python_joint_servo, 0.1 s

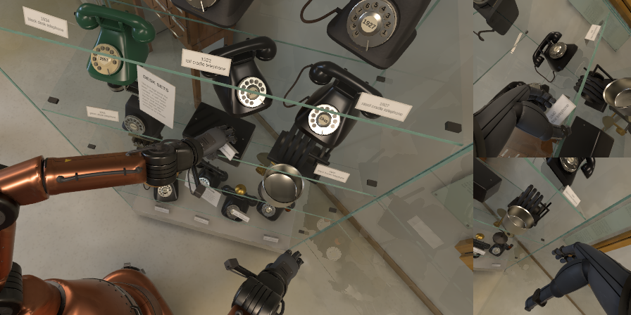R joints -5 23 1 87 -34 37 21, 584 -192 249, 0 0 -100, 100 0 0, 81, tips 13 -10 103, 18 89 104, 3 90 105, -11 90 102. L joints -10 28 8 82 -74 32 61, 656 116 317, 37 3 -93, -93 -5 -37, 48, tips 13 -10 105, 18 -70 106, 4 -71 105, -10 -73 102. Torso joints 146. Camera 428 -142 1064, 29 27 -92, 78 -62 7
right.servo_j([-0.084, 0.403, 0.018, 1.527, -0.596, 0.648, 0.358])
right.gripper.move(0.081)
right.move_thumb(0.013, -0.010, 0.103)
right.move_index(0.018, 0.089, 0.104)
right.move_middle(0.003, 0.090, 0.105)
right.move_ring(-0.011, 0.090, 0.102)
left.servo_j([-0.181, 0.497, 0.142, 1.437, -1.290, 0.555, 1.062])
left.gripper.move(0.048)
left.move_thumb(0.013, -0.010, 0.105)
left.move_index(0.018, -0.070, 0.106)
left.move_middle(0.004, -0.071, 0.105)
left.move_ring(-0.010, -0.073, 0.102)
torso.move(0.146)

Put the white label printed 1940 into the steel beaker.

left.servo_j([-0.186, 0.499, 0.127, 1.457, -1.317, 0.538, 1.100])
left.gripper.move(0.052)
left.move_thumb(0.013, -0.007, 0.105)
left.move_index(0.018, -0.073, 0.106)
left.move_middle(0.003, -0.071, 0.105)
left.move_ring(-0.010, -0.072, 0.102)
